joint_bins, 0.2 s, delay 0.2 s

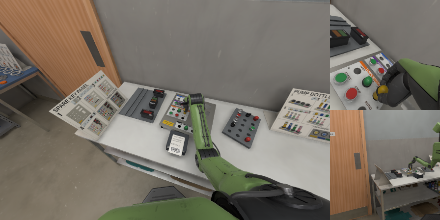R joints 27 6 88 -78 9, 624 -210 102, 0 0 -100, 99 -17 0, 17, tips 15 31 124, 24 63 125, 6 63 126, -10 43 55. Torso joints 810. Base. Camera 127 -8 701, 64 -7 -76, -10 -99 0

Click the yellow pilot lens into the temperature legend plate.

127 128 125 131 128 6 128 128 128 128 128 128 128 128 128 128 128 128 128 128 128 128
